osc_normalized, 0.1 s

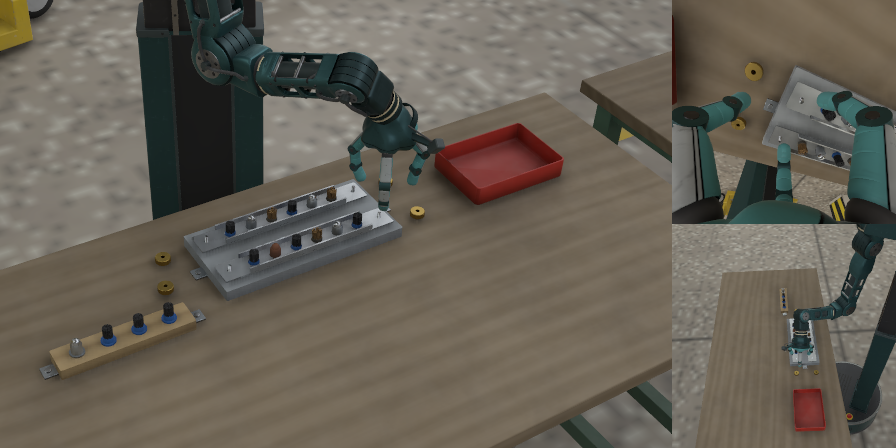R 254 316 78, 0 1 -100, 34 -94 -1, 85, tips 0 -51 152, 44 25 152, -44 25 152. Base. Camera 1784 60 1229, -77 9 -63, 8 100 4

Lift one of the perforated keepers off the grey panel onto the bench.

[0.015, -0.138, 0.001, 0.003, -0.001, -0.088, -0.16, 0.000, 0.000, 0.000, 0.000, 0.000, 0.000, 0.000, 0.000, 0.000, 0.000, 0.000, 0.000]
